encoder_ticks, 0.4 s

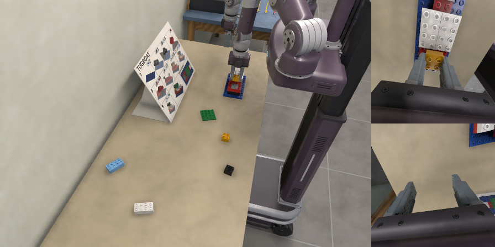R joints 31 45 28 100 -1 7 -31, 351 -367 132, -1 0 -100, -1 100 0, 72. L joints -57 62 14 96 1 8 147, 262 -126 88, -1 1 -100, -100 -3 1, 30. Torso joints 834. Base. Camera 196 1093 954, 18 -68 -71, -96 -27 2
2405,2559,2372,3184,2041,2128,1691,72,1397,2754,2208,3139,2063,2144,3725,30,834,0,0,2048

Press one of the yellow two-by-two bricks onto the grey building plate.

2405,2559,2372,3184,2041,2128,1691,72,1395,2788,2209,3109,2063,2139,3727,19,834,0,0,2048
